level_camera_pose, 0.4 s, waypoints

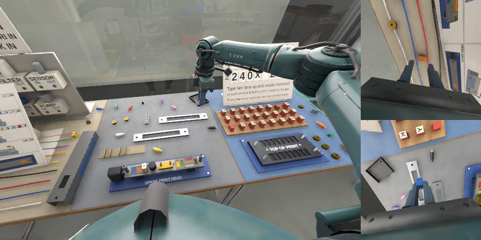R 89 368 491, 0 100 0, 15 0 -99, 14. L -659 441 146, 1 100 -1, 27 1 96, 36. Base. Head -8 45. Camera 1302, 0 71 71, 100 0 0
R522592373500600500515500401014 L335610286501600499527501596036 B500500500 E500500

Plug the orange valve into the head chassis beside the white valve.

R522592373500600500515500401000 L335615287500600499522501598036
